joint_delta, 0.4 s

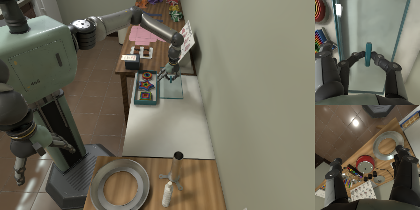R joints 145 39 -126 122 -70 36 76, 440 -205 355, 0 0 -100, 0 100 0, 126, tips 0 -75 145, 23 74 147, 0 74 147, -23 74 147. L joints 76 95 -93 88 -79 -8 -59, 303 685 97, -12 15 -98, 80 60 0, 9, tips 0 16 144, 23 -85 142, 0 -11 146, -23 -87 141. Torso joints 771. Base. Camera 860 -241 896, -41 58 -70, 79 62 5

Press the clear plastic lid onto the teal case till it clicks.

R501499500498499502498500 L397629537731549489603491t500490496i500506503m500514494r500500500 T498 B500500500
